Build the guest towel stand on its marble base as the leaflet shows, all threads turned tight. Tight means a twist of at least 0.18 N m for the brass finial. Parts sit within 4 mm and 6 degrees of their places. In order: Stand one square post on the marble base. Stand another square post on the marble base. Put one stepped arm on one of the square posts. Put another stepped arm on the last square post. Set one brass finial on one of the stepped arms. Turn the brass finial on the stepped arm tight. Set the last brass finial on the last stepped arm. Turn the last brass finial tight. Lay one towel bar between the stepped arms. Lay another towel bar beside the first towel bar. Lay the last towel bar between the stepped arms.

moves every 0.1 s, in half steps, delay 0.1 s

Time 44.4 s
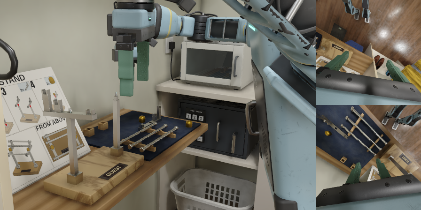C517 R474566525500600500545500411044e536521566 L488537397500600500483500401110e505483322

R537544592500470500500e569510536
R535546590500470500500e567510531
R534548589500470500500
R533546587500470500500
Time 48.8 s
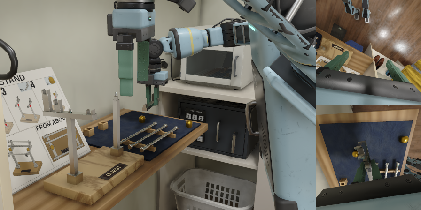C517 R492591573500600500596500472017e569526579 L488537397500600500483500401110e505483322

R491418474500464500500
R487428462499466498500e483480498
R480440444499464498500
R477452431500464500500
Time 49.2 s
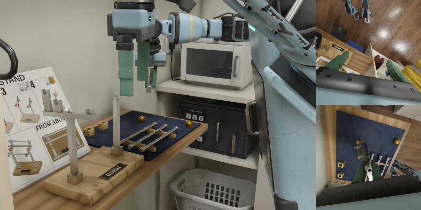C517 R490573566500600500600500498017e567522579 L488537397500600500483500401110e505483322

R473464416500464500500
R469472409500466500500
R468476405499466498500
R470476403497464500500e440492477
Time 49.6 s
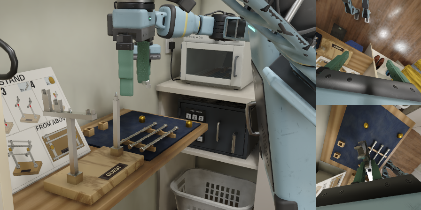C517 R484566548500600501597499525017e557520577 L488537397500600500483500401110e505483322

R470476403498464501500e436488472
R470474403498464501500
R470476403500464500500
R468474405500464500500
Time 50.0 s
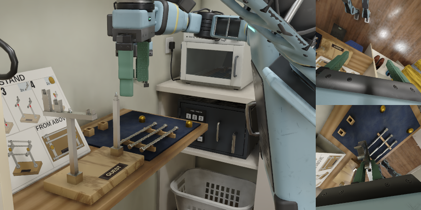C517 R478560527500600500586500551017e543519571 L488537397500600500483500401110e505483322

R469476406499466498500
R469476406497466500500
R470476403498464501500e436482441
R468476405498464501500e439480436
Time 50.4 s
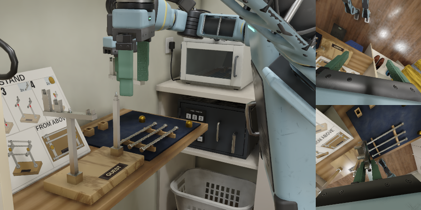C517 R471555506501600500569499572017e527517560 L488537397500600500483500401110e505483322

R469476406500464500500e443484431
R473482414500466500500e450488433
R484504446498478501500e470500460
R493524479498488501500e490512488
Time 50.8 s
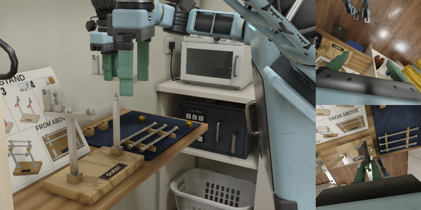C517 R465551486501600501548499587017e515513545 L488537397500600500483500401110e505483322

R499526498
R501512502
R501506502500500500500
hold
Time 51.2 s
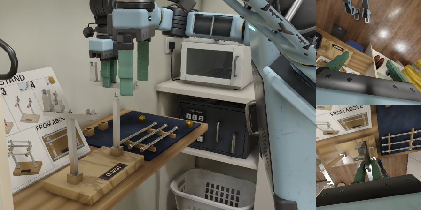C517 R465555485500600500546500589017e513516543 L488537397500600500483500401110e505483322

hold
hold
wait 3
R501500504
R502500512503500500500
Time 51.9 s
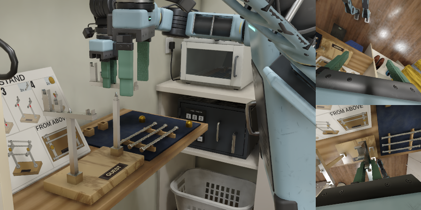C517 R465555485500600500546500589017e513516543 L488537397500600500483500401110e505483322

R504506520
R505510525503498503500
R503518516
R502524506
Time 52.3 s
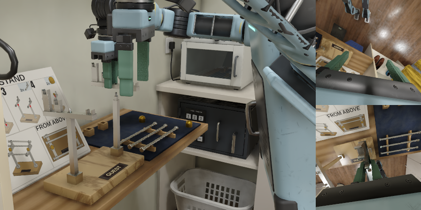C517 R465557489499600502545499589017e515516546 L488537397500600500483500401110e505483322

R500526500
R498522501
R500522500
R501520502
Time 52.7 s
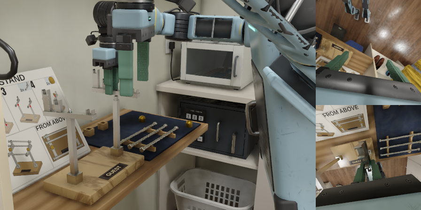C517 R465562490499600502545499589017e516519547 L488537397500600500483500401110e505483322

R500512500
R500506500
hold
hold
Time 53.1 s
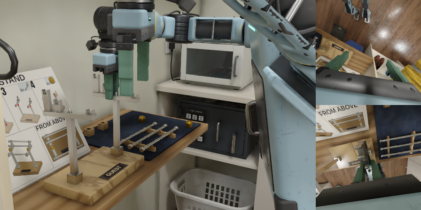C517 R465565490499600502545499589017e516521547 L488537397500600500483500401110e505483322

R500500500
hold
R500500500502500499517
hold
R500500500500500500500
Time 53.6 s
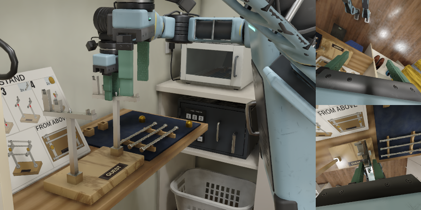C517 R465565490499600502545498589032e516521547 L488537397500600500483500401110e505483322

R500500500
hold
hold
R500492500
R500480500
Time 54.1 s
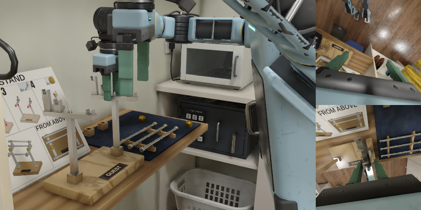C517 R465565490499600502545498589034e516521547 L488537397500600500483500401110e505483322

R499460498
R500446503500502500500
R501436517500508500500e506462508
R506438536500514500508
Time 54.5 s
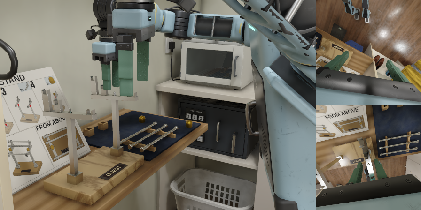C517 R465556490499600502546498589034e516517547 L488537397500600500483500401110e505483322

R514478564500516500500
R517522587499514498500
R518546597499514498500
R519546596500516500500
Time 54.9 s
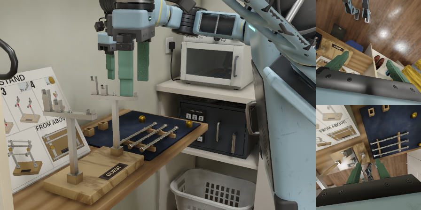C517 R468554506500600502556499583042e522515555 L488537397500600500483500401110e505483322

R519546593500516500500
R519546593500514500500e561514546
R521546594500514500500
R519546596500514500500
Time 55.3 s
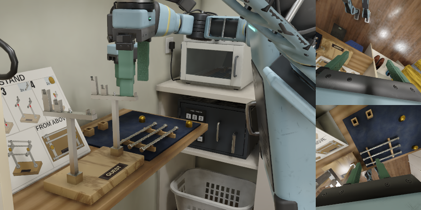C517 R472564526500600501565499576042e535520566 L488537397500600500483500401110e505483322

R518546594500514500500
R518546594500514500500
R519546596500514500500
R521546594500514500500
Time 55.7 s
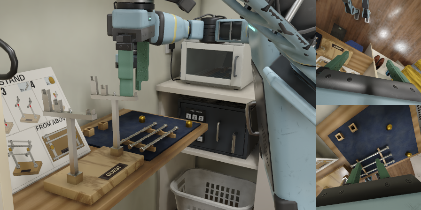C517 R476574547500600500573500569042e548523573 L488537397500600500483500401110e505483322

R519544593503516500500
R518546594503516500500e533502512
R518546594500514500500
R518548588500514500500
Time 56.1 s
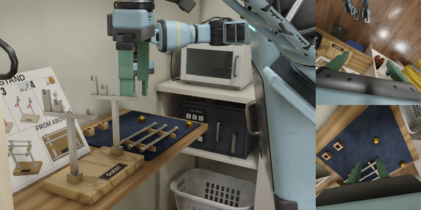C517 R480584568500600501580499560042e556525576 L488537397500600500483500401110e505483322

R516560570500514500500
R511566548500514500500
R505558522
R502544506501504502500
